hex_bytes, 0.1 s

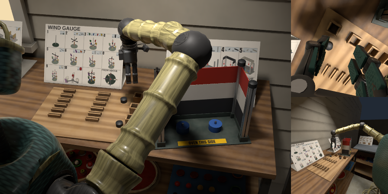R -91 870 1298, 0 100 -1, 5 -1 -100, 50. Base. Camera 1040, -2 61 80, 100 3 0

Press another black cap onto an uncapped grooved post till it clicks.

76A7B18E48008008008DC800800800
